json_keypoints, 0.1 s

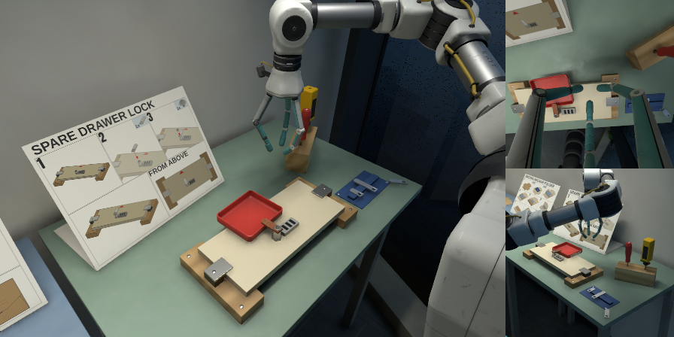R 529 -154 183, 1 0 -100, -56 -83 0, 32, tips 0 -22 200, 20 12 200, -19 11 199. Base. Camera 83 406 625, 56 -59 -58, -71 -71 3
{"arm": {"points": [528.3, -153.0, 302.6, 543.8, -132.1, 182.6, 514.5, -174.9, 182.5], "thumb": [0.0, -22.1, 199.9], "index": [19.6, 11.5, 199.5], "middle": [-19.3, 11.0, 199.2]}, "base": [0.0, 0.0, 0.000]}

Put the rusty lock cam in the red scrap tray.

{"arm": {"points": [483.3, -96.4, 284.6, 491.1, -71.8, 164.7, 474.4, -120.5, 164.6], "thumb": [0.0, -22.7, 199.7], "index": [19.2, 11.6, 199.1], "middle": [-19.0, 11.0, 199.4]}, "base": [0.1, -0.2, 0.000]}
